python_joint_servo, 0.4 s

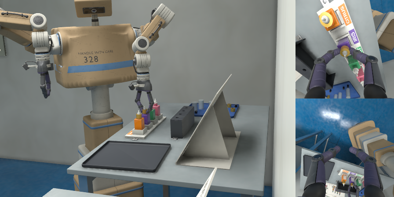R joints 140 54 -123 139 -75 24 14, 269 -327 1071, 0 0 -100, -92 40 0, 23, tips 0 -20 146, 0 20 146. L joints 116 -1 -133 101 -43 18 -150, 365 98 949, 0 0 -100, -94 -35 0, 18, tips 0 18 146, 0 -17 146. Torso joints 558. Base. Camera 1822 -567 1357, -88 41 -21, 43 90 -5
right.servo_j([2.440, 0.941, -2.142, 2.431, -1.311, 0.425, 0.247])
right.gripper.move(0.023)
right.move_thumb(0.000, -0.020, 0.146)
right.move_index(0.000, 0.020, 0.146)
left.servo_j([2.030, -0.025, -2.313, 1.761, -0.758, 0.308, -2.610])
left.gripper.move(0.018)
left.move_thumb(0.000, 0.018, 0.146)
left.move_index(0.000, -0.017, 0.146)
torso.move(0.558)
base.move(0.000, 0.000, 0.000)

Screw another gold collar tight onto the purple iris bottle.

left.servo_j([2.035, -0.034, -2.326, 1.757, -0.745, 0.317, -2.693])
left.gripper.move(0.023)
left.move_thumb(0.000, 0.022, 0.146)
left.move_index(0.000, -0.020, 0.146)
